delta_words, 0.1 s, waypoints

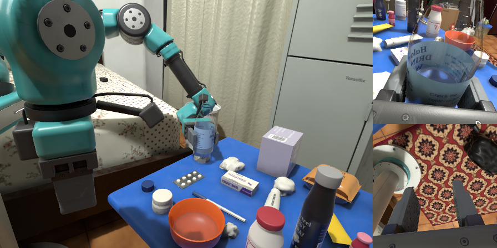R -134 191 238, 0 100 0, 44 0 -90, 46. L 68 292 604, 24 0 -97, -97 0 -24, 59. Camera 1025, 2 38 92, 100 -4 0

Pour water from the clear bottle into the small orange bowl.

R down 1 away 1 L down 3 close 2
